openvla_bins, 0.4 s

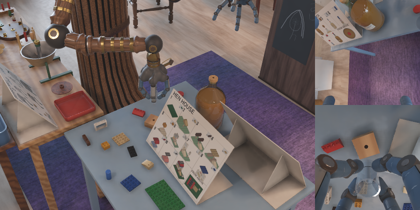R -16 -43 1696, 1 76 65, -4 65 -76, 28, tips 0 -23 178, 24 0 178, 1 25 178, -24 1 178. L 409 -454 1877, -22 96 -18, -93 -15 34, 195, tips 0 110 179, 110 0 179, 0 -110 179, -110 0 179. Base. Camera 1257, 0 -76 -65

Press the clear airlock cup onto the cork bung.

142 69 82 128 109 110 17 128 128 128 128 128 128 128 128 128 128 128 128 128 128 128 128 128 128 255 128 128 128 128 128 128 128 128 128 128 128 128 128 128 128
